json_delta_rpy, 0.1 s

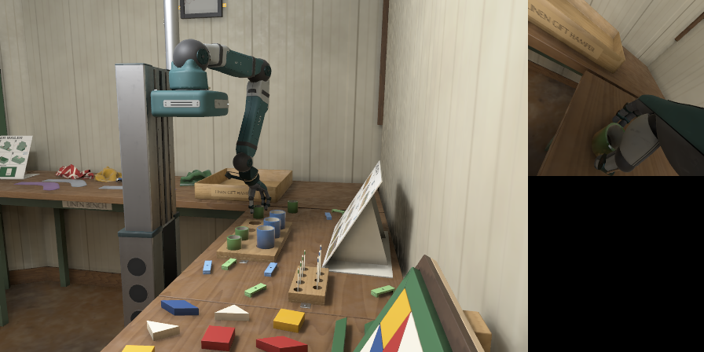R 235 311 39, 0 0 -100, 53 85 -1, 62, tips 15 8 124, 21 85 125, 4 85 125. Base. Camera 444 -1296 456, -11 98 -17, 99 11 0

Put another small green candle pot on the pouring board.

{"arm": {"grip": 0.55, "thumb": {"thumb_x": 0.0, "thumb_y": 2.4, "thumb_z": 0.0}, "index": {"index_x": 0.0, "index_y": -2.5, "index_z": 0.0}, "middle": {"middle_x": 0.0, "middle_y": -2.5, "middle_z": 0.0}}}
